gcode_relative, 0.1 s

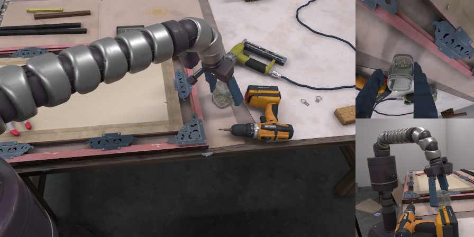R 839 -146 844, 32 0 -95, 2 100 1, 96. Camera 82 -525 1697, 51 37 -78, 62 -79 3

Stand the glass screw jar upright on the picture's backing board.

G91 G1 X0.0 Y0.0 Z0.0 A0.0 B0.0 C0.0 S57.4
